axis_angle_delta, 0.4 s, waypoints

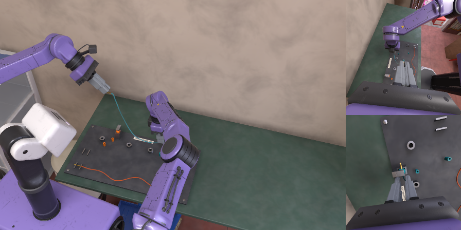R 618 -80 60, 1 -9 -100, -99 -12 0, 14. L 524 103 352, 8 -70 -71, -99 -11 0, 2. Base. Camera -242 -426 1196, 65 23 -73, 37 -93 4

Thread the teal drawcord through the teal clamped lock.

right position: 0.4 -4.1 2.4; rotation: 0.99 0.14 0.01 6.7; gripper: 2.6
left position: 0.0 0.0 0.0; gripper: 0.0
